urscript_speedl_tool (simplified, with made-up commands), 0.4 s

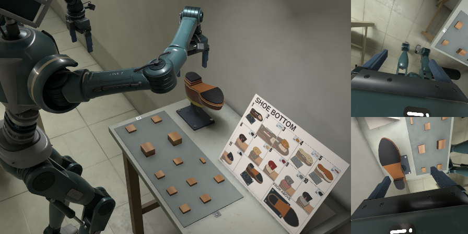R 56 756 1215, 1 100 1, -86 1 -51, 107. L -391 762 1417, 0 100 0, 68 0 -73, 110. Base. Camera 1077, 0 63 78, 100 0 0

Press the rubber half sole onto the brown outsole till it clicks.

right: speedl(in_tool([-0.002, 0.007, -0.001, 0.00, 0.00, 0.00]), a=5)
right: rq_move(8)
left: speedl(in_tool([0.000, 0.000, 0.000, 0.00, 0.00, 0.00]), a=5)
left: rq_move(0)
set_base([0.000, 0.000, 0.000])
